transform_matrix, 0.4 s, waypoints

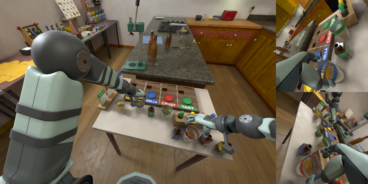R 396 -199 118, 0 0 -100, 65 76 0, 73, tips 12 -4 104, 20 82 105, 5 82 105, -9 34 55. L 525 95 82, -1 0 -100, -77 64 0, 52, tips 13 -7 105, 20 -72 105, 5 -73 105, -8 -34 49. Base. Camera 133 17 579, 68 16 -71, 22 -98 0
right matrix: -0.764 0.645 -0.001 0.396 0.645 0.764 0.004 -0.199 0.003 0.003 -1.000 0.118; gripper: 0.073; thumb: 0.012 -0.004 0.104; index: 0.020 0.082 0.105; middle: 0.005 0.082 0.105; ring: -0.009 0.034 0.055
left matrix: -0.641 -0.768 -0.005 0.525 -0.768 0.641 0.000 0.095 0.003 0.004 -1.000 0.082; gripper: 0.052; thumb: 0.013 -0.007 0.105; index: 0.020 -0.072 0.105; middle: 0.005 -0.073 0.105; ring: -0.008 -0.034 0.049
base: 0.000 0.000 0.000

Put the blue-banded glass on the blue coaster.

right matrix: -0.764 0.645 0.000 0.395 0.645 0.764 0.005 -0.200 0.003 0.003 -1.000 0.118; thumb: 0.012 -0.003 0.104; index: 0.020 0.081 0.105
left matrix: -0.641 -0.768 -0.005 0.537 -0.768 0.641 0.000 0.088 0.003 0.004 -1.000 0.127; gripper: 0.038; thumb: 0.014 -0.025 0.103; index: 0.019 -0.063 0.105; middle: 0.005 -0.064 0.104; ring: -0.008 -0.035 0.048
